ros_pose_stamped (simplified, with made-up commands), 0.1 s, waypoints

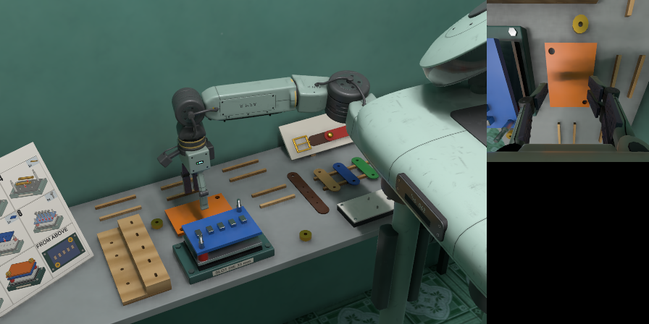R 638 375 859, -1 0 -100, 99 13 -1, 70. Base. Camera -557 571 1774, 80 -21 -57, -29 -96 -5
pose: {position: {x: 0.6384, y: 0.3750, z: 0.8591}, orientation: {x: -0.661, y: -0.751, z: 0.001, w: 0.003}}
gripper: {position: 0.0695}
base: {forward: 0.0000, left: 0.0000, turn_left: 0.000}

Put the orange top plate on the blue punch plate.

pose: {position: {x: 0.6437, y: 0.3739, z: 0.8261}, orientation: {x: -0.661, y: -0.750, z: -0.001, w: 0.000}}
gripper: {position: 0.1094}
base: {forward: -0.0003, left: -0.0002, turn_left: 0.000}
